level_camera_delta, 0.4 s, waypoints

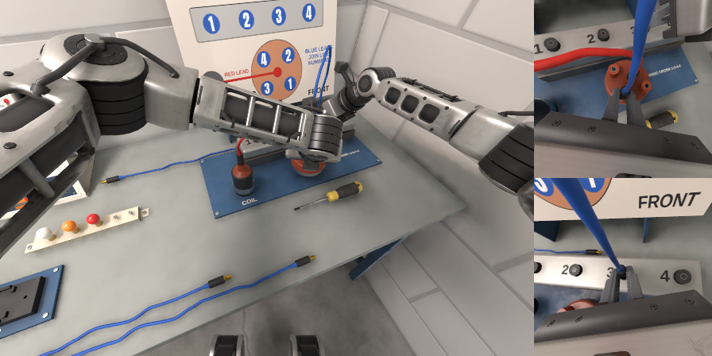R 160 389 560, -37 78 50, 80 0 60, 13. L 106 386 395, 9 79 61, 99 0 -15, 13. Base. Head 0 50. Camera 1294, 0 77 64, 100 0 0

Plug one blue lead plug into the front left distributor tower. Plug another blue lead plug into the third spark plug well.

R500501500500500500510 L500499500500500500515 B500500500 E500499
